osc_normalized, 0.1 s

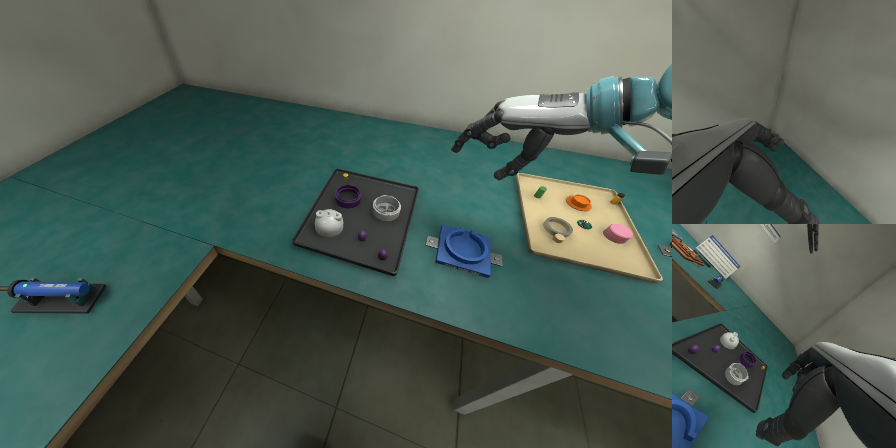R 611 -190 146, 21 28 -94, 35 87 34, 45, tips 15 6 124, 16 87 126, 6 44 74. L 530 152 432, 69 -45 -56, -57 -82 -4, 96, tips 15 12 123, 21 -106 124, 4 -106 125. Base. Camera 215 8 407, 66 7 -75, 10 -99 0

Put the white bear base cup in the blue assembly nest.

[0.005, 0.114, -0.065, -0.069, -0.083, 0.161, 0.06, 0.000, 0.000, 0.000, 0.000, 0.000, 0.000, 0.000, 0.000, 0.000, 0.000, 0.000, 0.000, 0.000, 0.000, 0.000, -1.00, 0.000, 0.000, 0.000, 0.000, 0.000, 0.000, 0.000, 0.000, 0.000, 0.000, 0.000, 0.000]
